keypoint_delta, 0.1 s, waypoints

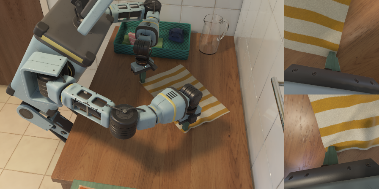R 195 1008 824, 0 100 1, 87 -1 50, 0. L 5 1008 1145, 2 100 0, -86 1 -51, 0. Base. Camera 1021, 0 70 72, 100 0 0

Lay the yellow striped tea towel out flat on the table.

R474506475498500498497500499 L448506469496500500496500501 B500500500
